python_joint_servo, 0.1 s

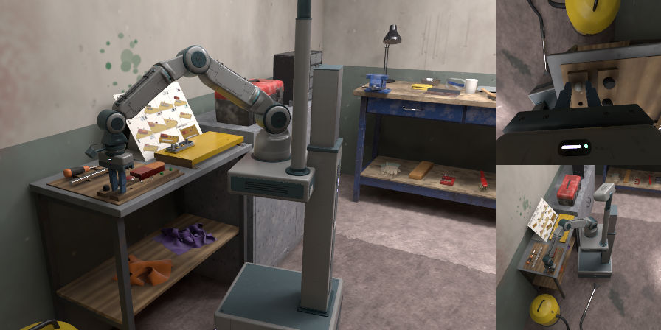R joints -39 49 20 77 -18 57 -15, 450 477 891, 0 0 -100, 98 -22 0, 26. Torso joints 504. Base. Camera -361 1606 1433, 29 -90 -33, -95 -31 0
arm.servo_j([-0.682, 0.859, 0.344, 1.340, -0.307, 0.997, -0.267])
arm.gripper.move(0.026)
torso.move(0.504)
base.move(0.000, 0.000, 0.000)

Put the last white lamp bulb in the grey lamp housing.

arm.servo_j([-0.682, 0.860, 0.343, 1.339, -0.307, 0.998, -0.267])
arm.gripper.move(0.000)
